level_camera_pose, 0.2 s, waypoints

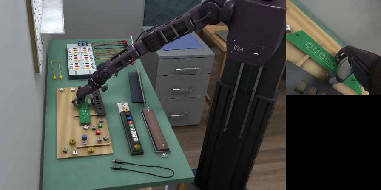R -212 885 1234, 1 100 -5, -98 0 -22, 26, tips 13 13 90, 13 67 91, 5 37 59, -8 34 53, -18 33 47. Base. Camera 896, 4 54 84, 100 -7 0
R447721559501600495402500478026t500500500i500500500m500500500r500500500l500500500 B500500500

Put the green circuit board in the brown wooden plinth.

R447719559501600495402500478012t500503499i500496499m500500499r500500499l500500499
